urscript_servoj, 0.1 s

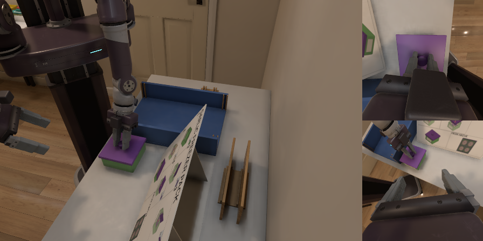R joints 23 42 7 121 67 46 17, 391 -166 245, 11 67 -73, 98 -20 -4, 94. L joints -18 17 90 62 113 13 -150, 366 38 76, 19 -29 -94, -83 -55 0, 27. Torso joints 850. Base. Camera 1029 -83 751, -65 36 -67, 49 87 -2
servoj([0.3933, 0.7326, 0.1212, 2.1086, 1.1621, 0.8065, 0.2999]) # right
rq_move(0) # right
servoj([-0.3161, 0.2979, 1.5714, 1.0762, 1.9637, 0.2352, -2.6124]) # left
rq_move(181) # left
set_torso([0.850])
set_base([0.000, 0.000, 0.0000])

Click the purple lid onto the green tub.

servoj([0.3938, 0.7328, 0.1215, 2.1087, 1.1624, 0.8065, 0.2990]) # right
servoj([-0.3150, 0.3004, 1.5669, 1.0791, 1.9603, 0.2363, -2.6105]) # left
rq_move(207) # left
set_base([0.000, 0.000, -0.0005])
